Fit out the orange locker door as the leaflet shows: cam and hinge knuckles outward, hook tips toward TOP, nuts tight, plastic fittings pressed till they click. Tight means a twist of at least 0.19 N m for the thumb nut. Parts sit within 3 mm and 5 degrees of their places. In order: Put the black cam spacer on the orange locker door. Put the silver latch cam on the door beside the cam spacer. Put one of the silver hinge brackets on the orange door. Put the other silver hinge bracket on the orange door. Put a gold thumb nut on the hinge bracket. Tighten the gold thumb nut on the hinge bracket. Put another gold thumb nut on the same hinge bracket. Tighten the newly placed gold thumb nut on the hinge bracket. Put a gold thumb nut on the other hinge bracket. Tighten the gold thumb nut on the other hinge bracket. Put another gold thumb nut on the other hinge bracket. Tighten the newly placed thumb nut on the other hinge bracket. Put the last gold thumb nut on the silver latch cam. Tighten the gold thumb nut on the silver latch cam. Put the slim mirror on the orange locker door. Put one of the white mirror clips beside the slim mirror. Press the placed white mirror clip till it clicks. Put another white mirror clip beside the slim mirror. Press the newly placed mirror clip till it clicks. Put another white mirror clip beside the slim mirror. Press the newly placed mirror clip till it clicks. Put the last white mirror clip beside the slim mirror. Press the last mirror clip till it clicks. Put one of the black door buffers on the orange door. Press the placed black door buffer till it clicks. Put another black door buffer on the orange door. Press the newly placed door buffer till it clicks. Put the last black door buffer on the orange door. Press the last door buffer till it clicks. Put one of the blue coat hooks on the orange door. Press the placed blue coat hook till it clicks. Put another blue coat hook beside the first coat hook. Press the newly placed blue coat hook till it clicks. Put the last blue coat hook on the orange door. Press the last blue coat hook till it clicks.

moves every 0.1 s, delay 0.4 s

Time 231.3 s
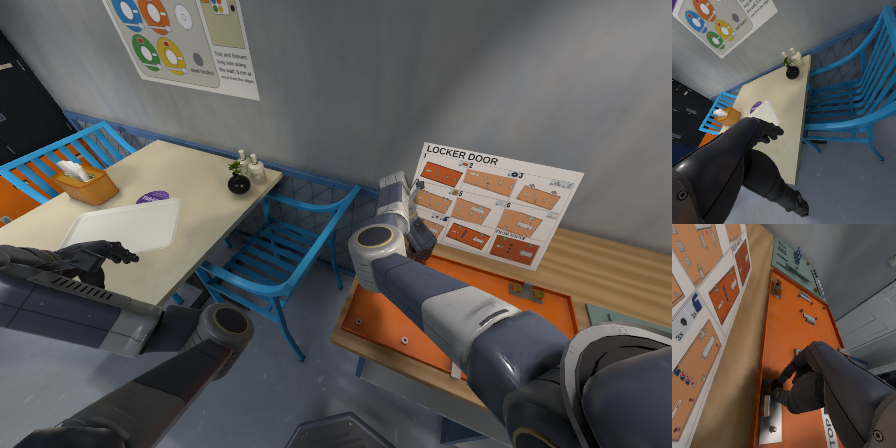C547 R565662366501600500572500430000t515536625i516558625m506544575r490540566l478539560e521593312 L396615313499600500519500402096t515512623i521394624m504394625r487393622l472396602e453615286

R501496498500444499500t499500500i500499500e470519457
R501498498501448499500e480515465
R501499499501452499500e492517471
R501499499500455499500t499500500e502520478
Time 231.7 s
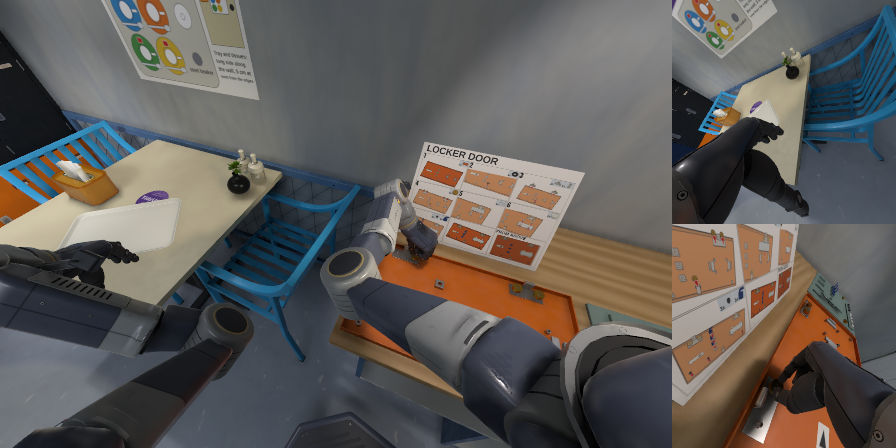C547 R564661366499600500599501486001t517536625i516559625m506544575r490540566l478539560e506600297 L396615313499600500519500402096t515512623i521394624m504394625r487393622l472396602e453614285

R501499500500457499500
R501500500500458500500
R500500499500457500500
R500500499500455501500
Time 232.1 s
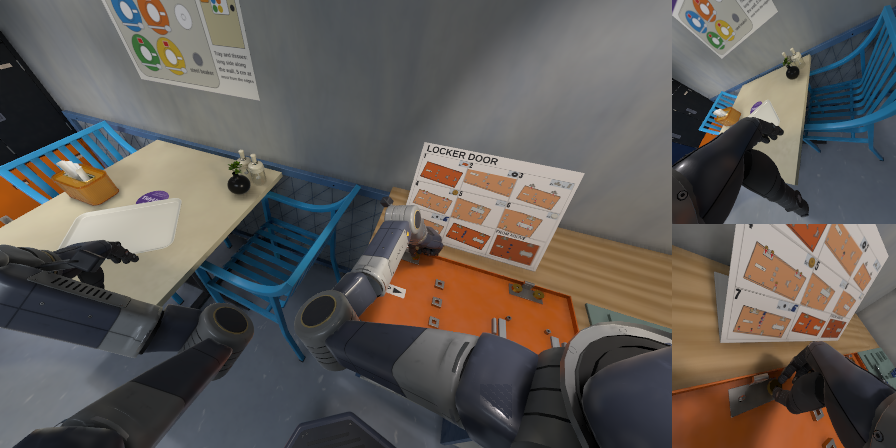C547 R565661366500600500587500550000t516536625i516558625m506544575r490540566l478539560e501606286 L396615313499600500519500402096t515512623i521394624m504394625r487393622l472396602e453615285

R500502500500462501500
R500507499501480501500
R499509498500503501500
R499506498500527500500
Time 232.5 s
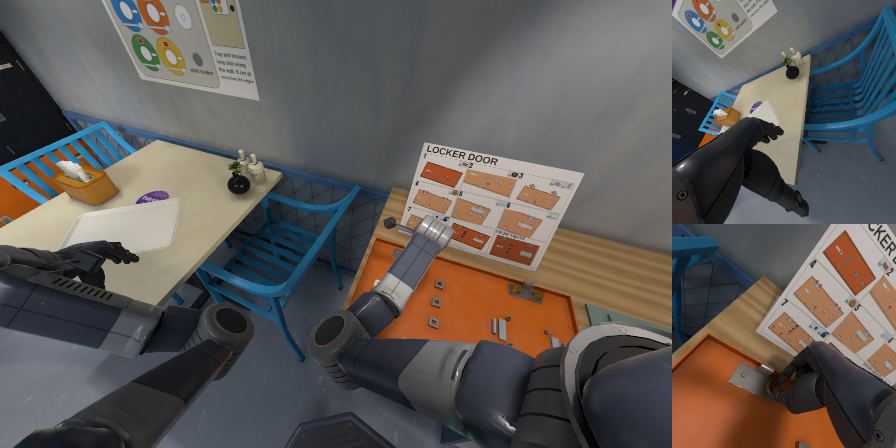C547 R565661366501600500538500592000t515536625i516558625m506544575r490540566l478539560e506614282 L396615313500600500519500402096t515512623i521394624m504394625r487393622l472396602e453615285

R499505497499541500500e469477499
R499505498499544501500
R499506498499542501500t501499500
R499506498499541501500
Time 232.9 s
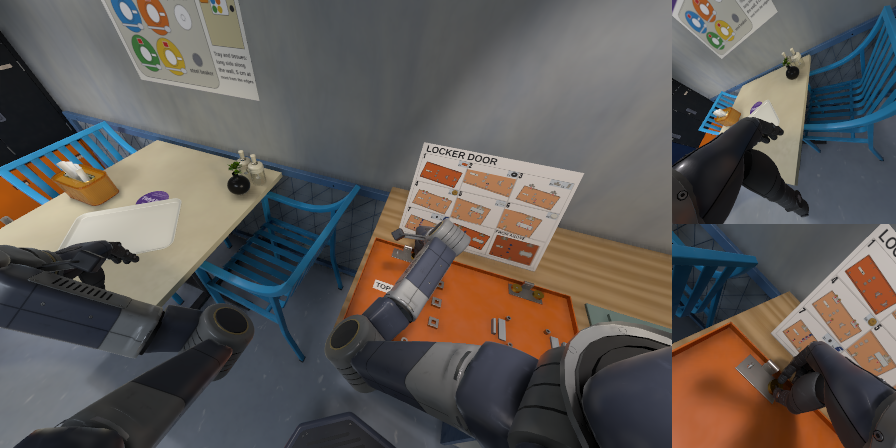C547 R565662366500600501524499597000t515536624i516558625m506544575r490540566l478539560e512620282 L396615313499600500519500402096t515512623i521394624m504394625r487393622l472396602e453615285

R499506498499542501500t502499500
R499505499499543500500
R499505499499546500500
R500505499499552501500
